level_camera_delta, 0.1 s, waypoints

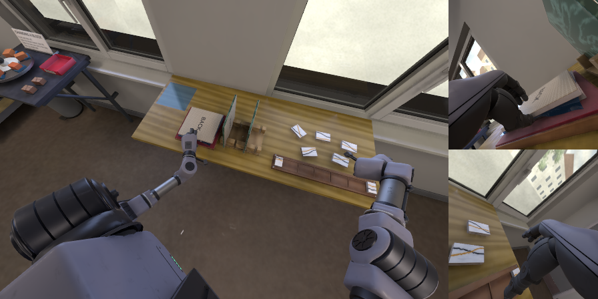R 652 647 213, 36 93 -1, 85 -32 41, 96, tips 15 -12 123, 26 105 124, 5 106 125, -16 106 122, -40 102 103. L -167 741 429, -6 69 72, 0 72 -69, 28, tips 15 -25 125, 22 -68 125, 5 -68 126, -11 -40 66, -27 -38 59. Base. Camera 797, 0 91 42, 100 0 0

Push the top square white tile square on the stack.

R500499500 L493468480500500500498t501498500i500500500m500499500r500499499l500500500 B500500501
